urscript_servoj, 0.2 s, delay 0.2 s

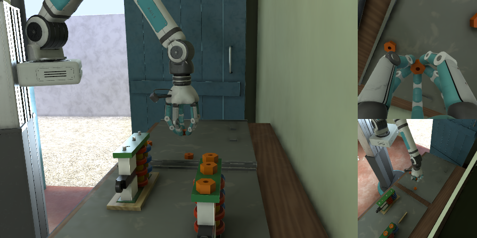R joints 37 43 103 0 34 -85, 484 -318 86, 0 0 -100, 67 74 0, 23, tips 0 -20 147, 19 -6 146, 12 16 147, -11 16 146, -19 -6 147. Torso joints 771. Base. Camera 213 -1340 358, 24 95 -22, 97 -25 -3
servoj([0.6455, 0.7463, 1.7994, 0.0050, 0.5913, -1.4891])
rq_move(217)
set_thumb([0.000, -0.020, 0.147])
set_index([0.019, -0.006, 0.146])
set_middle([0.012, 0.016, 0.147])
set_ring([-0.011, 0.016, 0.146])
set_little([-0.019, -0.006, 0.147])
set_torso([0.771])
set_base([0.000, 0.000, 0.0000])

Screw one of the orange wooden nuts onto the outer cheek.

servoj([0.8119, 0.6930, 1.7847, -0.0023, 0.6631, -1.9136])
rq_move(242)
set_thumb([0.000, -0.010, 0.142])
set_index([0.007, -0.003, 0.140])
set_middle([0.004, 0.004, 0.140])
set_ring([-0.005, 0.007, 0.141])
set_little([-0.006, -0.003, 0.141])
set_base([0.000, 0.000, 0.0001])
